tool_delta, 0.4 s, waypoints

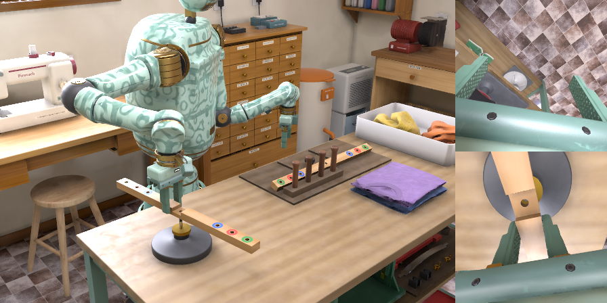R -144 639 1141, 0 100 0, -66 0 -75, 30. L 244 817 2018, 0 100 0, 26 0 97, 110. Base. Camera 1552, 0 40 92, 100 0 0

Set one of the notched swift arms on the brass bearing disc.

R500501509500500500490 L500500500 B500500500
